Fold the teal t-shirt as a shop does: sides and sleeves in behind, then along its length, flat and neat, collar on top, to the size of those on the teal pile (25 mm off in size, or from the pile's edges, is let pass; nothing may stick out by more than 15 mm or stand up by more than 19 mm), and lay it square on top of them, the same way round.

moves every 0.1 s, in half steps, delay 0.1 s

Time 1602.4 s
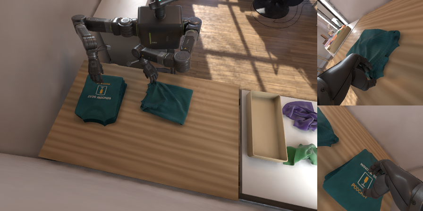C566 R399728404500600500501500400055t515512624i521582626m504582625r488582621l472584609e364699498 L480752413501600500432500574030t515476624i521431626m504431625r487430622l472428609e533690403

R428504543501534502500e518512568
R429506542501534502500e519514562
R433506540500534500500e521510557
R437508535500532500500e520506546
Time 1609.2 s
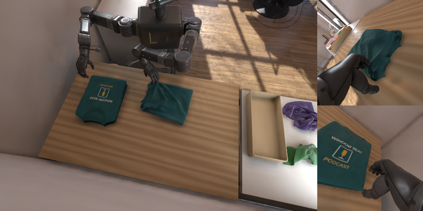C566 R377736417500600500464500407062t515508624i521585626m504585625r488586621l472588609e371702516 L481752413501600499432502573072t515497624i521410626m504410626r487410622l472408608e533690403

R551480468500468500500 L504498500e496490502
R553482467500468500500 L504498500
R556484466500466500500 L504496500497500499500
R558486465500466500500
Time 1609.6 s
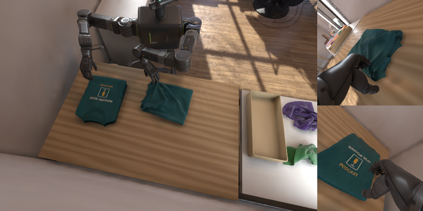C566 R388732410500600500487500401062t515508624i521585626m504585625r488586621l472588609e367701508 L482752413502600499432502573072t515497624i521410626m504410626r487410622l472408608e533689403

R556488466500468500500 L504498500
R556488466500468500500 L504498500
R557490467499468498500 L504498500500498500500
R554494469499468498500 L504498500
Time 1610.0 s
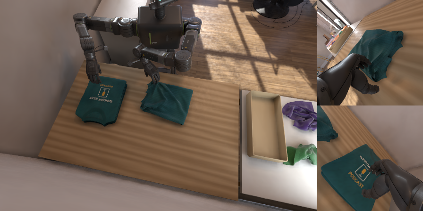C566 R400730402500600500512500401062t515508624i521585626m504585625r488586621l472588609e364699496 L483752413502600498431503573072t515497624i521410626m504410626r487410622l472408608e533688403

R549498469500468500500 L504498500
R549500469500466500500 L504498500
R553500467500466500500 L504496500
R555500467500468500500 L505496502499500498500
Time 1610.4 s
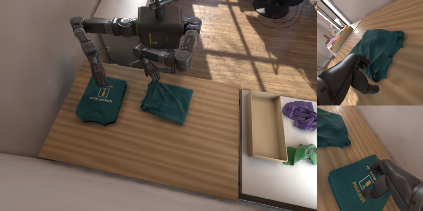C566 R410730395500600500537500407062t515508624i521585626m504585625r488586621l472588609e362698485 L483752413502600498431503572072t515497624i521410626m504410626r487410622l472408608e534688402

R555502467500468500500 L505498502
R556504466500466500500 L505498502
R556504466500468500500 Le498494501
R556506466499468498500 L504498500
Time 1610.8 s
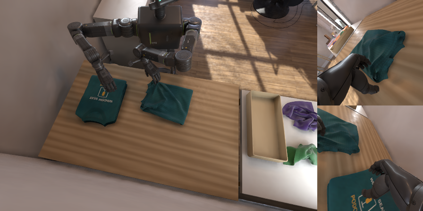C566 R422731388500600501558501419062t515508624i521585626m504585625r488586621l472588609e363696470 L484751413503600498431504572072t515497624i521410626m504410626r487410622l472408608e534688402

R556506466497468499500e513490439 L505498502
R556506466498466501500 L505496502498498501500
R555506467500468500500
R556510468500468500500 L504498503499500498500
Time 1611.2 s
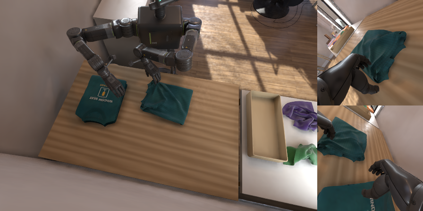C566 R435733379500600501578501438062t515508624i521585626m504585625r488586621l472588609e367694451 L485751413503600497430504572072t515497624i521410626m504410626r487410622l472408608e534687402

R554508469499468498500 L504498503
R555510471500466500500
R554510474498466501500 L505496502
R553510476497468499500
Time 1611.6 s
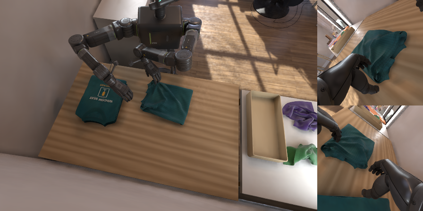C566 R445736373500600501590501457062t515508624i521585626m504585625r488586621l472588609e372695440 L485751413504600497431505572072t515497624i521410626m504410626r487410622l472408608e534687403

R550510478499470498500 L505498502500498500500e495494503
R548512479499474498500 L504498503
R544516481499480498500e531504461
R543520482499484498500 L504496503498500501500
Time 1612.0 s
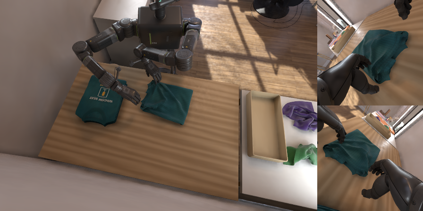C566 R456739367501600500597499476062t515508624i521585626m504585625r488586621l472588609e380697429 L486751413504600497430505571072t515497624i521410626m504410626r487410622l472408608e534686403

R543522482498484496500
R543526484500484496500
R542526485500484496500 L503498501
R540530486498482496500
